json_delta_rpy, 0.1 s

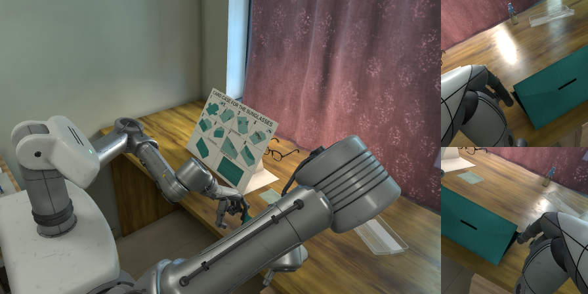R 530 -137 805, -4 25 -97, 99 14 0, 74, tips 9 -10 133, 17 112 134, 7 47 80, -11 44 71. L 543 79 797, -1 -26 -97, -100 4 0, 34, tips 14 -16 125, 16 -86 127, 7 -47 80, -11 -44 71. Base. Camera 13 -552 1565, 51 69 -51, 81 -59 2

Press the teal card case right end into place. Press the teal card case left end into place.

{"right": {"position": {"x": -0.1, "y": 2.3, "z": -0.3}}, "left": {"position": {"x": 0.4, "y": -3.2, "z": 0.4}}}
